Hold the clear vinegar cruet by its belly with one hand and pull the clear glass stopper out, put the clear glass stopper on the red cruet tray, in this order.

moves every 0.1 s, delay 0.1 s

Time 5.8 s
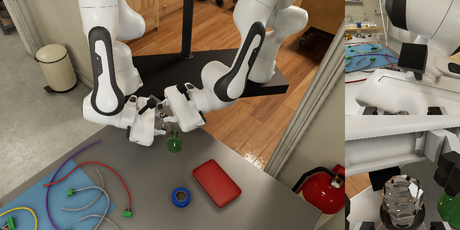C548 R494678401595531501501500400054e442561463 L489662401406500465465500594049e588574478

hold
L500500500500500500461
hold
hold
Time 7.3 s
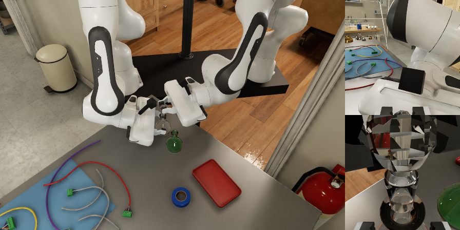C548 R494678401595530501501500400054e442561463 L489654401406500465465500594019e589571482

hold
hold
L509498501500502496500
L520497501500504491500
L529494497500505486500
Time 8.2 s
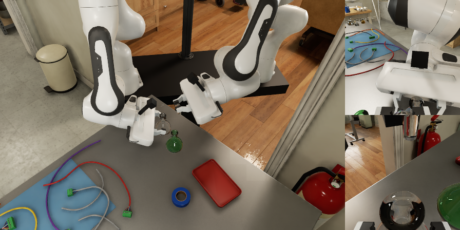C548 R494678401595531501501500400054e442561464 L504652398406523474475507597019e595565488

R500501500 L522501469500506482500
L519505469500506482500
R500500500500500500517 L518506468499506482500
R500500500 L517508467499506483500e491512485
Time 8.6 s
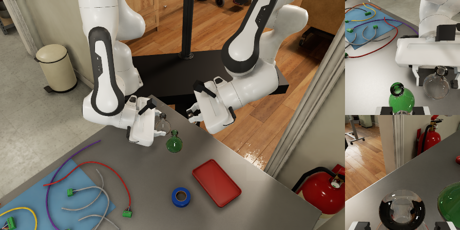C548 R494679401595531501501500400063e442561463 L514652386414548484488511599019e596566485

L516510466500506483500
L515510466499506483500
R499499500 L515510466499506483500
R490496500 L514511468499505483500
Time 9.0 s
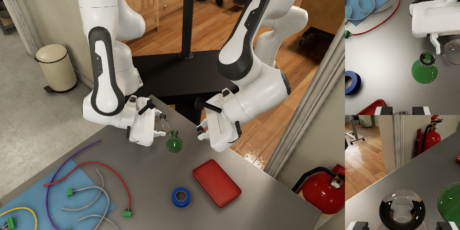C548 R494679401595531501501500400077e442561463 L521656371428569492501513599019e593573477

R479493500 L514513469499505483500
R471489500 L514515471499506483500
R468485499 L513517473500506483500
R469477499 L510520478500506483500
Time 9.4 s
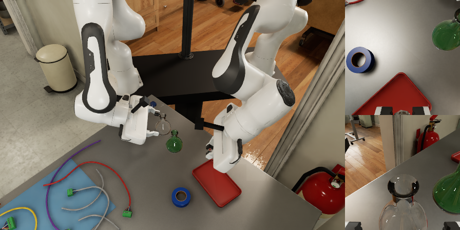C548 R486676401595531501501500400080e439559466 L528661357448585498514511598019e588583468

R472472500 L508523482499507483500
R479475500 L506530489499507483500
R486482500 L504534494499506483500
R493491500 L502535498500505484500
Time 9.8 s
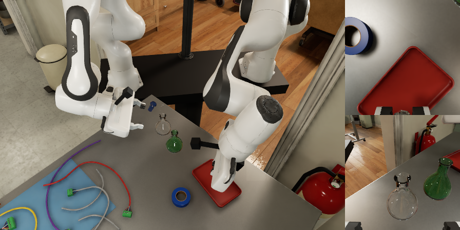C548 R474665401595531501501500400080e436556476 L532671349472596502526506596019e583597460

R498497500 L501530500500504487500
L500523500500503493500
L500515501
L500506500499500499500
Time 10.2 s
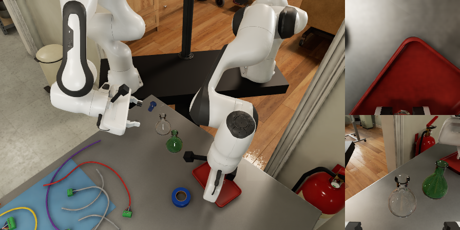C548 R472663401595531501501500400080e435556477 L533685349490599504533500594019e578608457

L500503500
hold
hold
L500500500500500500511
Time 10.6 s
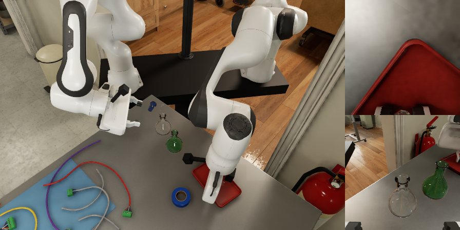C548 R472663401595531501501500400080e435556477 L533686349491600503533500594019e578608457

hold
hold
hold
hold
hold
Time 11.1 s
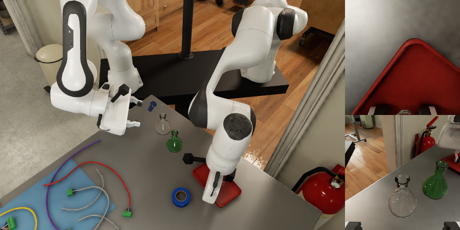C548 R472663401595531501501500400080e435556477 L533686349491600503533500594030e578608457

L500498500
L500491500
L500482500500500501508
L500472500
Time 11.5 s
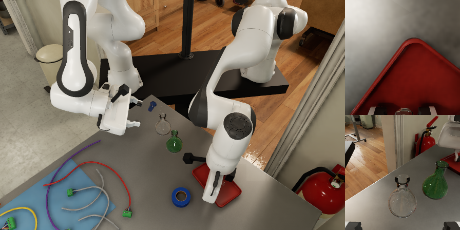C548 R472663401595531501501500400080e435556477 L533685349492600503533500594030e578608458

L500466500500500500516
L500462500
L500463500501500500504
L500470500
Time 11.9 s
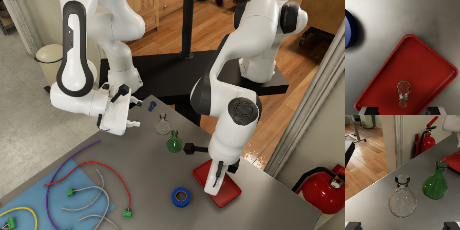C548 R472663401595531501501500400080e435556477 L533671349491600503533501594046e579602459

L500480500
L500490500
hold
hold
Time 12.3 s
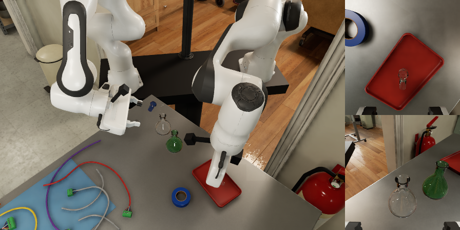C548 R472663401595531501501500400080e435556477 L533661349491600503533500594050e581601459

hold
hold
hold
hold
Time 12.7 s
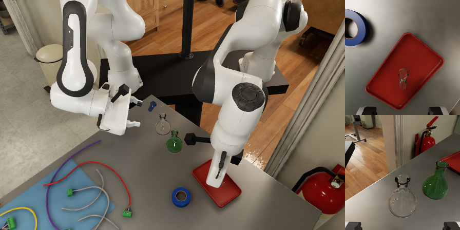C548 R472663401595531501501500400080e435556477 L533661349491600503533500594050e581601459

hold
hold
hold
hold
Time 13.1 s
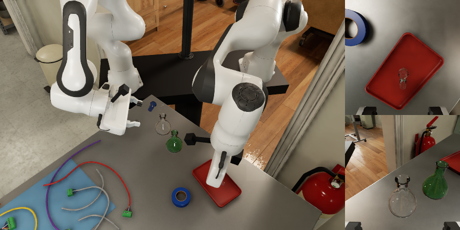C548 R472663401595531501501500400080e435556477 L533661349491600504533500594050e581601459

hold
hold
hold
hold
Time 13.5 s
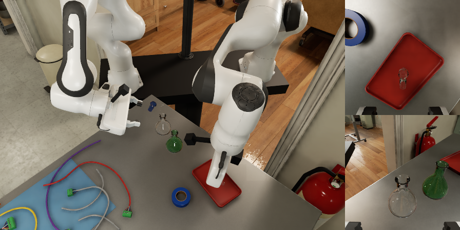C548 R472663401595531501501500400080e435556477 L533661349491600504533500594050e581601459

done
